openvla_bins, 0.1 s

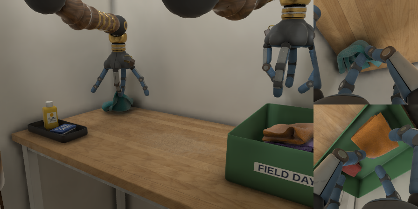R 366 -55 750, 0 97 25, 82 14 -56, 37, tips 0 -12 179, 73 0 179, 0 44 179, -91 0 179. L -159 -56 1164, 1 95 31, -16 31 -94, 4, tips 0 11 180, 116 0 177, -1 -13 179, -129 0 171. Base. Camera 339, 0 -97 -25

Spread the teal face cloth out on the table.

128 128 128 128 128 128 48 128 128 128 128 128 128 128 128 128 128 128 128 128 127 125 128 130 129 0 128 128 128 128 128 128 128 128 128 128 128 128 128 128 128
